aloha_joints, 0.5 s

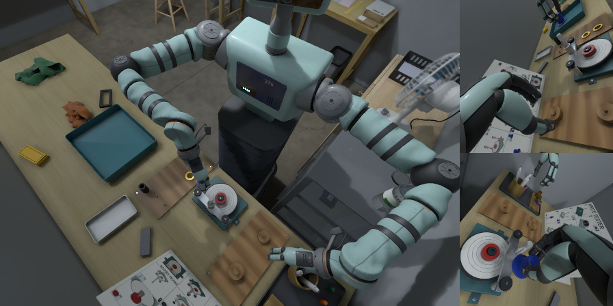R joints 85 45 -70 111 91 -67 46, 443 21 207, -1 -1 -100, 50 87 -1, 17, tips 13 25 104, 18 53 104, 3 55 105. L joints 57 92 -59 97 151 -54 -47, 486 345 196, 8 -15 -99, -50 85 -17, 41, tips 12 -12 105, 17 -66 105, 3 -66 105. Torso joints 261. Base. Camera 609 209 850, -41 -24 -88, -58 81 5
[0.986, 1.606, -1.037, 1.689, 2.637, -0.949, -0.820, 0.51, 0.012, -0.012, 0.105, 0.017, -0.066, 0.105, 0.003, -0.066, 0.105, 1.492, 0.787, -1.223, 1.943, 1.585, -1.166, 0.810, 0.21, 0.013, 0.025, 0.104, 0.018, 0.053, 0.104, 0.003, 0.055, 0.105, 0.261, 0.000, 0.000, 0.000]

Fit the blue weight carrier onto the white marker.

[0.988, 1.607, -1.037, 1.693, 2.635, -0.947, -0.817, 0.51, 0.012, -0.012, 0.105, 0.018, -0.067, 0.105, 0.003, -0.066, 0.105, 1.548, 0.618, -1.233, 1.747, 1.590, -1.168, 0.787, 0.03, 0.014, 0.036, 0.100, 0.017, 0.046, 0.102, 0.003, 0.050, 0.103, 0.261, 0.000, 0.000, 0.000]
